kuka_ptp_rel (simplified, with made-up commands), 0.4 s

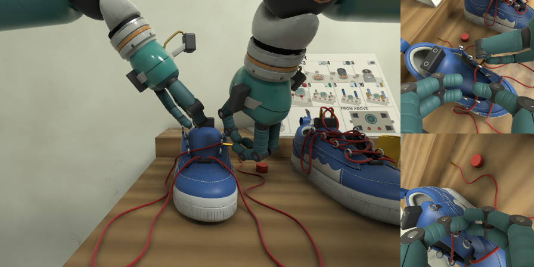R joints 107 56 -74 133 -129 90 68, 493 -69 82, 61 8 -79, -64 -53 -55, 0, tips 0 -7 128, 12 4 129, -12 5 130. L joints 95 60 -54 119 -100 64 -78, 500 4 120, 26 -56 -79, -93 -37 -5, 12, tips 0 15 129, 12 -14 131, -12 -14 130. Torso joints 379. Base. Head 0 10. Camera 188 0 159, 98 0 -17, 0 -100 0

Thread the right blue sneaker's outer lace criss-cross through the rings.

R: PTP_REL {A1 0.13, A2 0.92, A3 0.50, A4 0.78, A5 0.66, A6 0.08, A7 -0.17}
L: GRIP(12.2)
